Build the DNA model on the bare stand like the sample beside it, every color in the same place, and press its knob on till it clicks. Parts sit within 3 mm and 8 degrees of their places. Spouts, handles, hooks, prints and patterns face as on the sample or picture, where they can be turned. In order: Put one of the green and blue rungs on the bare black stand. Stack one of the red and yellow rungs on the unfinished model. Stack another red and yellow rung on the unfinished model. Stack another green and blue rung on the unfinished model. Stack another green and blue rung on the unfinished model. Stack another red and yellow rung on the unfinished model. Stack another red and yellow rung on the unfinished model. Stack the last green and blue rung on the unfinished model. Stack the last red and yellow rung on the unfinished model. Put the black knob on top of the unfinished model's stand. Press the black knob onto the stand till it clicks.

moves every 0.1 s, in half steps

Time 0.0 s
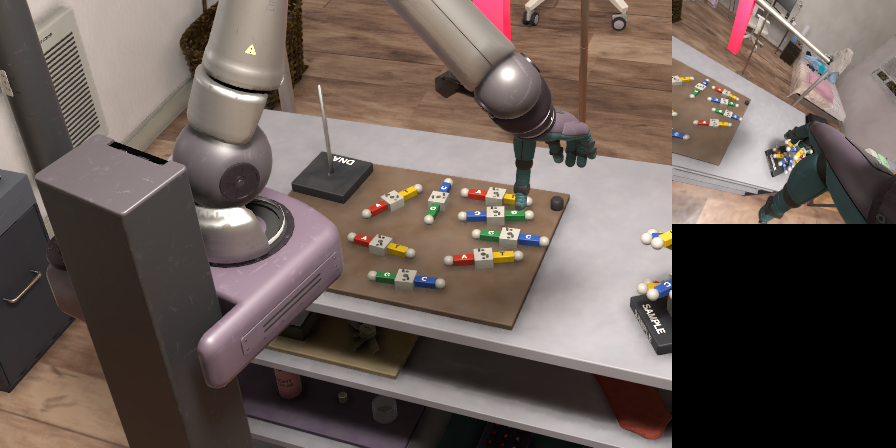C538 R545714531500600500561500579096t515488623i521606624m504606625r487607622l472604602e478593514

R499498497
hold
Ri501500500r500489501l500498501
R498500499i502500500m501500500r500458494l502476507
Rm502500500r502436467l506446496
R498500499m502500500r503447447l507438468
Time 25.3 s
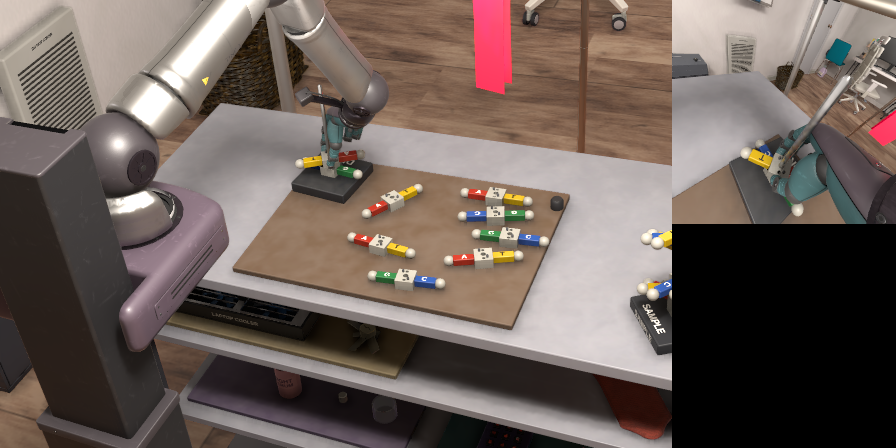C538 R467782661470595499493498600027t515526624i524567625m506568625r490543556l478542551e457660598

Rt500497500i499503500m500503500
Rt500495500i499505500m500505500
Rt500494500i500507500m500507500r500498504l501498503
Ri501505500m500504500r500499504l501497504
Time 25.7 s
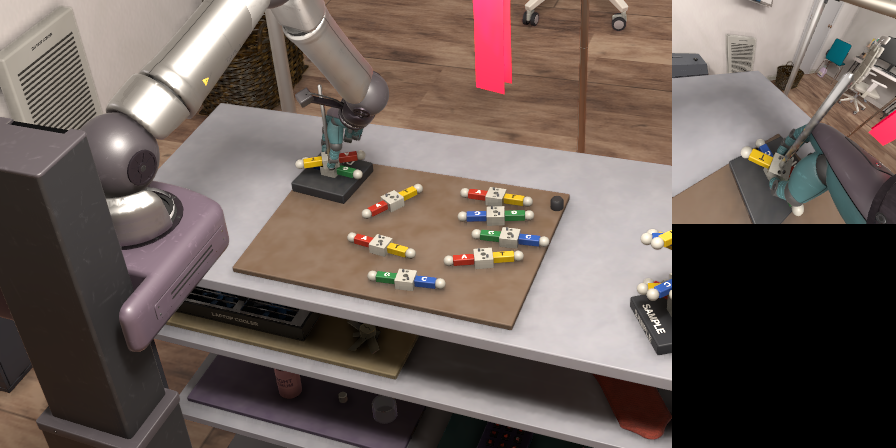C538 R467782661470595499493498600037t515521624i523572625m506573625r490542556l478542551e457660598

Rt500498500i501502500r500498507l500498504
hold
R501484498r500500504l501498503
R505456498500502500500r500500502l501499503
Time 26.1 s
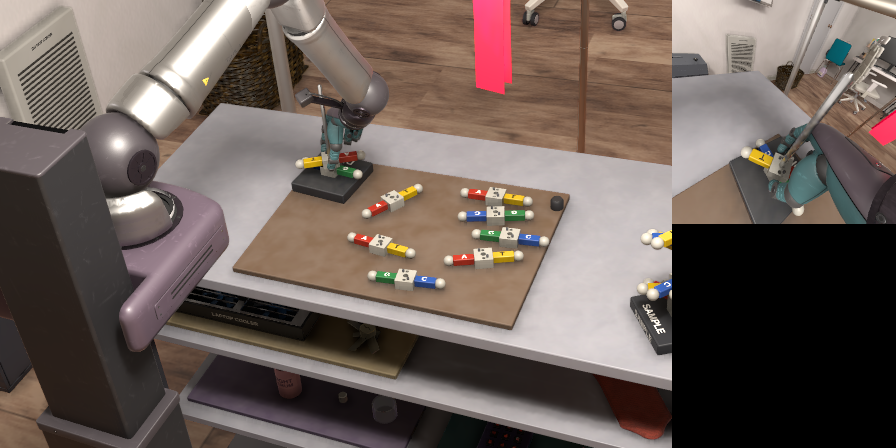C538 R467782661470595499493498600041t515519624i524575625m506575625r490541563l478539556e457660598

R522426498500508500500r500500502
R551406496500514500500r500500502
R586420494500522500500t500505500i500495500m500495500r500500502l500501502
R617454490499526502500
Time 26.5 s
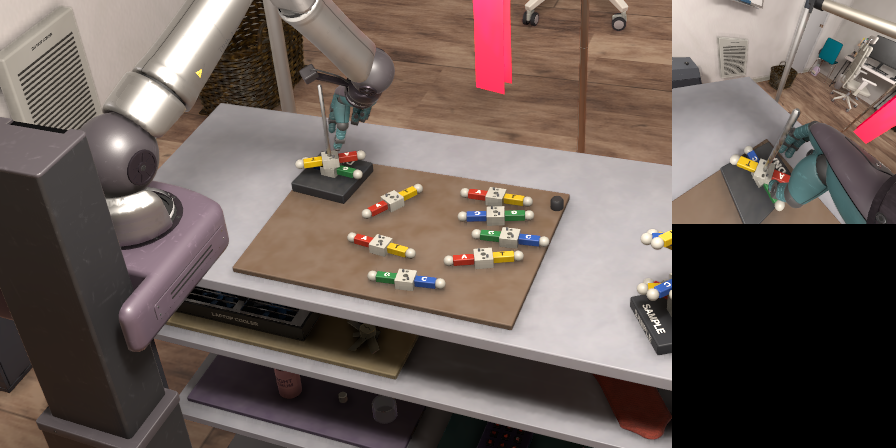C538 R473770661470595501500498600039t515519624i524574625m506574625r490541566l479539558e454652595

R633494488499528502500t500505500i500495500e537534488
R640520484497528501500t500504500i500496500m500496500e549556489
R641534476498528499500t500504500m500498500r500500499
R639538465500530500500t500502500m500498500r500499500
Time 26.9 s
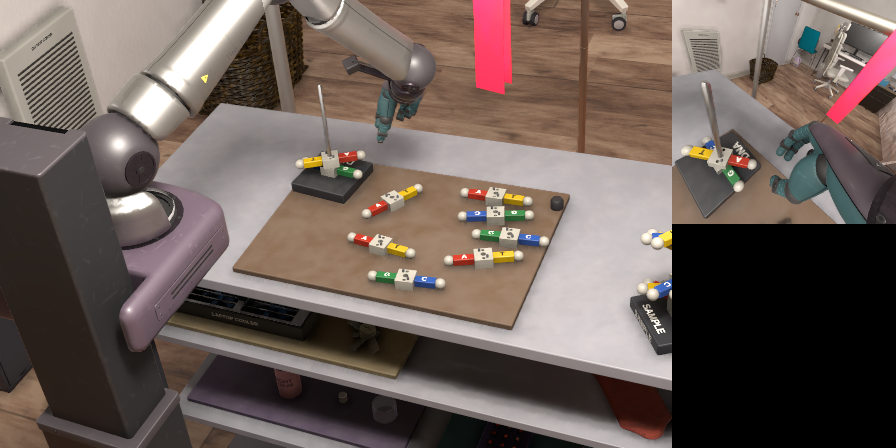C538 R496770659470595505515500599028t515525624i524568625m506568625r490541566l478539559e461658594

R631536447500530500500t500505499i500497499m500497499r500500499l501500499
R622532426500530500500t499500500i500501500m500499500r500499500l501500500
R615526411500528500500i500501500
R609522402500524500500m500501501e551534449
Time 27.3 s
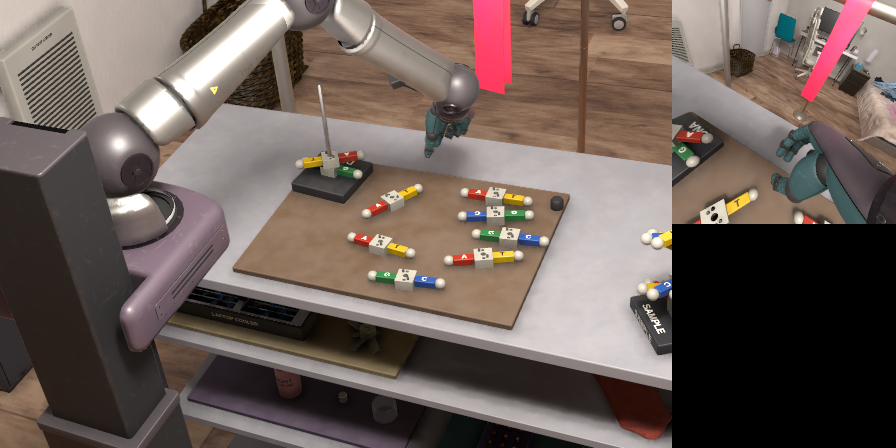C538 R517776649470595510532500595025t515527624i524567625m506567625r490540566l479539559e469667589

R601526407500518500500t500499500
R586534419r500501500
R560536441
R533524468501502498500
